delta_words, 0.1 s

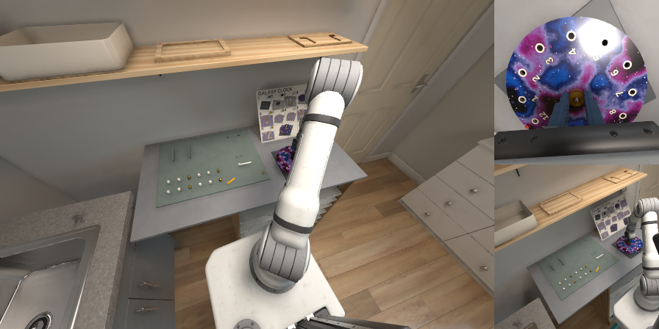R 271 656 606, 0 100 0, -22 0 -97, 23. Base. Head -21 50. Camera 705, 0 76 65, 100 0 0

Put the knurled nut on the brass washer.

R down 1 cw 28 close 23 B500500500
